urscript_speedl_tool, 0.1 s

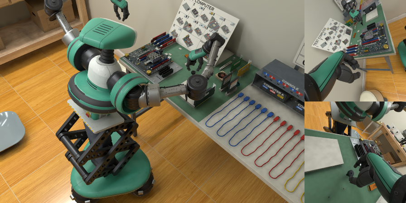R 229 1055 1210, 0 100 0, -100 0 8, 19, tips 15 23 125, 15 71 126, 6 44 74, -10 40 66, -22 39 60. L -199 939 1565, 1 100 1, -94 0 34, 13, tips 15 -33 125, 24 -61 126, 7 -61 126, -10 -41 66, -21 -39 59. Base. Camera 1964, -1 74 67, 100 1 0

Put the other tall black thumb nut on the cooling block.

speedl(in_tool([-0.002, -0.002, 0.025, 0.00, 0.00, 0.00]), a=5) # right
rq_move(204) # right
set_thumb([0.000, 0.000, 0.000]) # right
set_index([0.000, 0.000, 0.000]) # right
set_middle([0.000, 0.000, 0.000]) # right
set_ring([0.000, 0.000, 0.000]) # right
set_little([0.000, 0.000, 0.000]) # right
speedl(in_tool([0.000, 0.000, 0.000, 0.00, 0.00, 0.00]), a=5) # left
rq_move(219) # left
set_thumb([0.000, 0.000, 0.000]) # left
set_index([0.000, 0.000, 0.000]) # left
set_middle([0.000, 0.000, 0.000]) # left
set_ring([0.000, 0.000, 0.000]) # left
set_little([0.000, 0.000, 0.000]) # left
set_base([0.000, 0.000, 0.00])
